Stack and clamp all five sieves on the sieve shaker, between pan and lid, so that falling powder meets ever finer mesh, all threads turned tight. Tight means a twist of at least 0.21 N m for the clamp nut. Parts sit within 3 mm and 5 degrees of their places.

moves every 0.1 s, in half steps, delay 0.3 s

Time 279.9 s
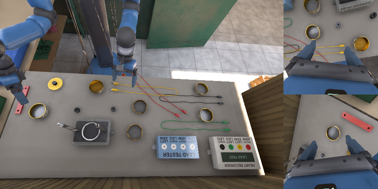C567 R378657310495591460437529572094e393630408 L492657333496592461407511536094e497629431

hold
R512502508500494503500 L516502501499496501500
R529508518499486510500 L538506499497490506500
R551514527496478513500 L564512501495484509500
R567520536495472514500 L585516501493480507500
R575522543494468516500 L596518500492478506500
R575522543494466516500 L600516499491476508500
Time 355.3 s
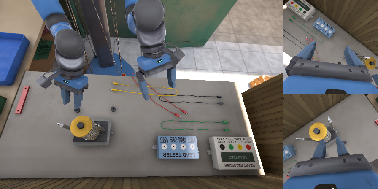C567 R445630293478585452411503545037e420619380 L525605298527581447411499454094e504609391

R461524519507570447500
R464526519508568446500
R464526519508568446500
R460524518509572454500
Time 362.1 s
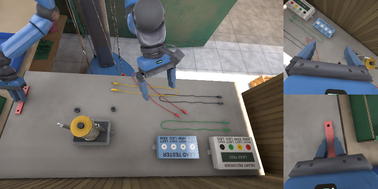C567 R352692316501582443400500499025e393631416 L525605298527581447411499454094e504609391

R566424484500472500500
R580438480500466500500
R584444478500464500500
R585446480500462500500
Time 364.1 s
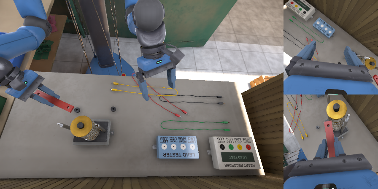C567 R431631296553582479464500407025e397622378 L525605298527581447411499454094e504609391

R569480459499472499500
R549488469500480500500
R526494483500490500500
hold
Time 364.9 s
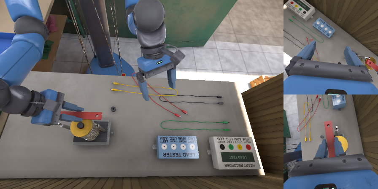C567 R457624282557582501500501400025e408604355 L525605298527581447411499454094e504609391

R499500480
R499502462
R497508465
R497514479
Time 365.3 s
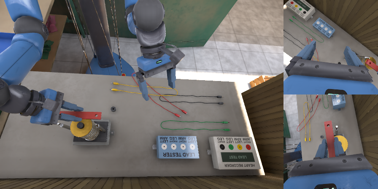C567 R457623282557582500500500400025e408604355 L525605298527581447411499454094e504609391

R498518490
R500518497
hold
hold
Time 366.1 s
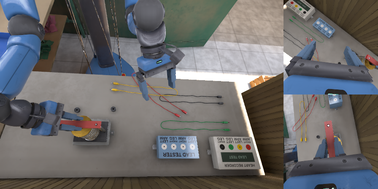C567 R456628274557582500500500400025e408599350 L525605298527581447411499454094e504609391

R499518501
R499522501
R500520500
R500512500
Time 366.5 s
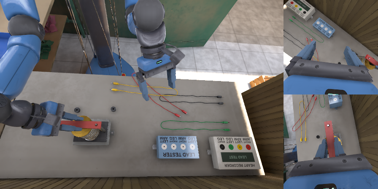C567 R456629274557582500500500400025e408599351 L525605298527581447411499454094e504609391

hold
hold
R500502503500500500520
hold
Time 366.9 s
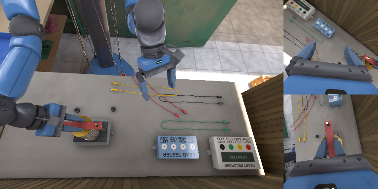C567 R456633274557582500500500400025e408600351 L525605298527581447411499454094e504609391

hold
hold
hold
hold
R500498500
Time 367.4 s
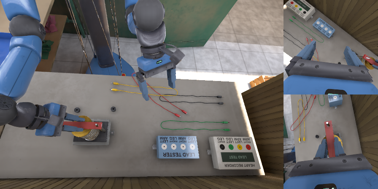C567 R456633274557582500500500400029e408600351 L525605298527581447411499454094e504609391

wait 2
R492476500
R486454504499496501509
R489452512499482504500
R500466524498466509500
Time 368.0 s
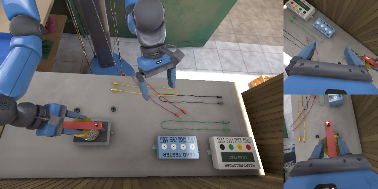C567 R456633274557582500500500400045e408600352 L525605298527581447411499454094e504609391

R515486535489448515500
R526506542480432517500
R531516544471428517500
R532524542468428517500
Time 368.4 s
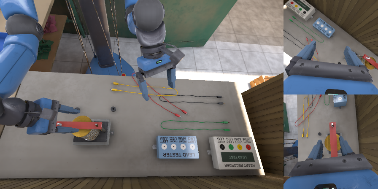C567 R455624277554584506513499401054e409597349 L525605298527581447411499454094e504609391

R531540544471426520500
R529558545479426524500
R527574545491428525500
R525584541499430526500
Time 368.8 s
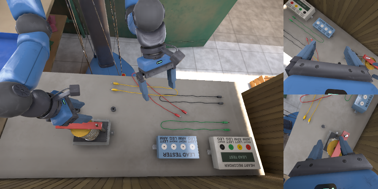C567 R461628286536592513562486423054e416598351 L525605298527581447411499454094e504609391

R525588535497436519500
R524590533491440510500
R521592530486444504500
R523594528484448499500
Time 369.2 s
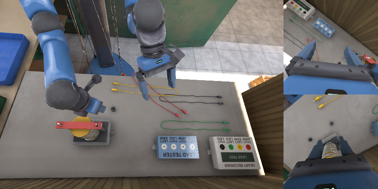C567 R467644296510598518595496469054e426599356 L525605298527581447411499454094e504609391

R523594526484448497500
R523590523484450497500
R521574519487460496500
R516554515491470495500
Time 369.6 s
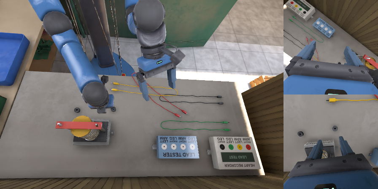C567 R472664302499599510599500513054e430604364 L525605298527581447411499454094e504609391

R509528508496484496500
hold
hold
R500498500500500500500
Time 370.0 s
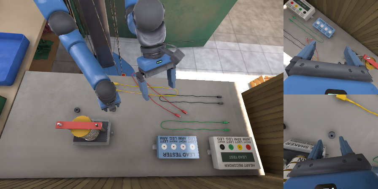C567 R477681307499600501590500543054e431608370 L525605298527581447411499454094e504609391

hold
R501502501
R501522501
R503544500
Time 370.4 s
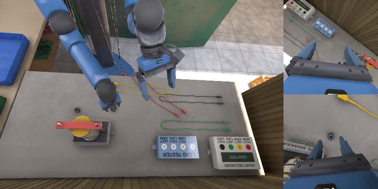C567 R477682307500600500589500545054e431609370 L525605298527581447411499454094e504609391

R503552500
R501546501
R500526500
R500506500
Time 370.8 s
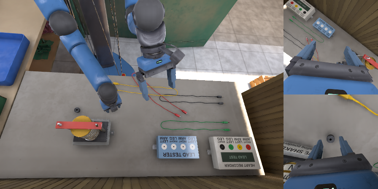C567 R478689307500600500589500545054e432607369 L525605298527581447411499454094e504609391

hold
R499500501500500500460
R500500500500500500460
R500500500500500500460
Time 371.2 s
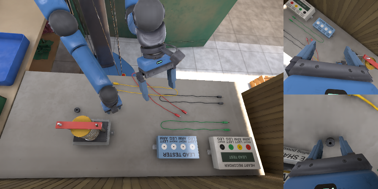C567 R478694307500600500589500545054e434603366 L525605298527581447411499454094e504609391

hold
hold
R500500500500500500460
R500500500500500500472
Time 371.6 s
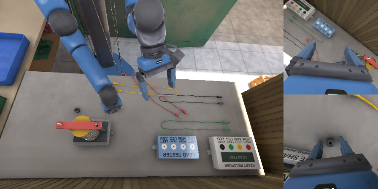C567 R478694307500600500589500545049e434603366 L525605298527581447411499454094e504609391

hold
hold
hold
hold
hold
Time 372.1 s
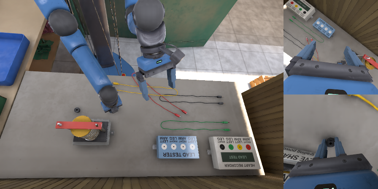C567 R478694307500600500589500545027e434603366 L525605298527581447411499454094e504609391

R500472500500498500500
R500444500500494500500
R497422495500476500500
R494408489500456500500
R492414482500436500500
R492428476501422501500
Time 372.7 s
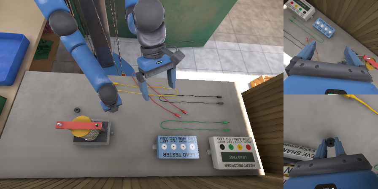C567 R478688307500600500588500547027e432607369 L525605298527581447411499454094e504609391

R491434474501418501500
R491436474500418500500
R491436474500416500500
R490436475500416500500
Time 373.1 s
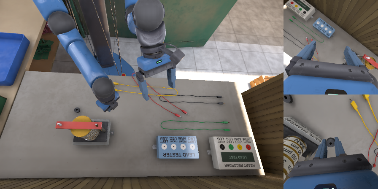C567 R476670303500600500558500581027e430607368 L525605298527581447411499454094e504609391

R489436477500416500500
R492438476500416500500
R493440475500416500500
R492440476500416500500
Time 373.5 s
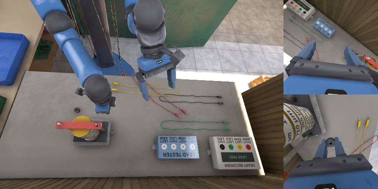C567 R474656297500600500498500600027e431604364 L525605298527581447411499454094e504609391

R490442475500416500500
R490446475500416500500
R492450476500416500500
R492454476500418500500
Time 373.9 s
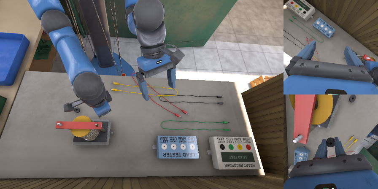C567 R472642292500600500438500579027e431598359 L525605298527581447411499454094e504609391

R490460475500418500500
R492466476499418499500
R493476481499432499500
R494484486500450500500
